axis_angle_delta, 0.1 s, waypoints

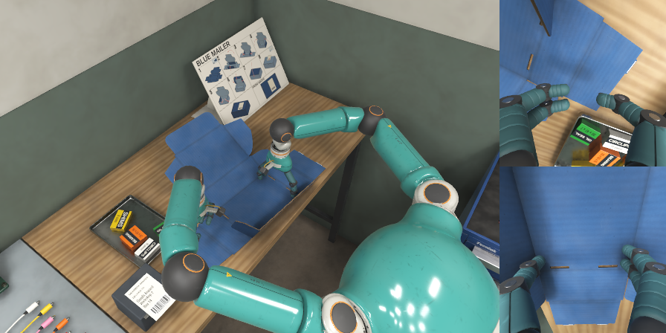R 536 -105 18, 0 1 -100, 100 6 0, 114, tips 0 -66 145, 12 65 146, -12 65 146. L 554 207 49, 0 -7 -100, -46 89 -7, 35, tips 0 27 130, 12 -25 131, -12 -25 130. Base. Camera -53 616 1053, 49 -49 -72, -71 -70 0

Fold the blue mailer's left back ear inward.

right position: -0.1 0.1 -0.8; rotation: -0.58 -0.80 0.15 0.6; gripper: 11.4; thumb: 0.0 -0.1 0.1; index: 0.0 -0.1 0.1; middle: 0.0 -0.1 0.0
left position: 1.2 -1.3 0.5; rotation: -0.27 -0.09 -0.96 9.5; gripper: 4.0; thumb: 0.0 0.2 0.0; index: 0.0 -0.3 0.0; middle: 0.0 -0.3 0.0
base: 0.0 0.0 0.0
